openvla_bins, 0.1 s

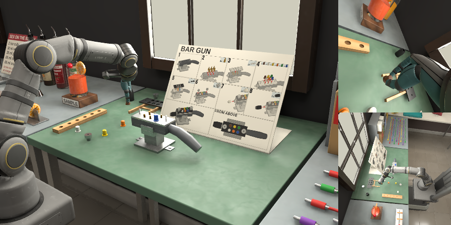R -157 -54 1311, 5 92 38, -12 -37 92, 5, tips 13 25 104, 14 47 106, 6 37 56. Base. Camera 1284, -5 -93 -37

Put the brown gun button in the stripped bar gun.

135 128 112 128 128 128 0 128 128 128 128 128 128 128 128 128 128 128 128
